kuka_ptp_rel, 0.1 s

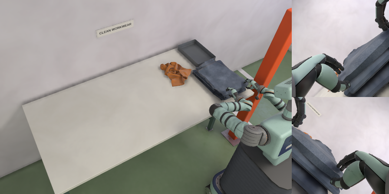R joints 9 29 -5 125 14 -49 44, 533 -258 83, 68 7 -73, 73 1 68, 30, tips 12 18 104, 18 60 106, 3 60 105. L joints 82 18 -89 100 31 -117 148, 532 -79 83, 68 -8 -73, -73 0 -68, 30, tips 12 -18 104, 18 -60 105, 3 -61 105. Torso joints 212. Base. Camera -317 1187 1554, 57 -34 -75, -49 -87 3

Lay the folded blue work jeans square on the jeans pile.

R: PTP_REL {A1 1.03, A2 0.77, A3 0.39, A4 1.45, A5 3.20, A6 -4.42, A7 0.95}
R: GRIP(29.7)
L: PTP_REL {A1 0.18, A2 0.62, A3 1.72, A4 1.48, A5 2.15, A6 -0.52, A7 -1.31}
L: GRIP(29.9)
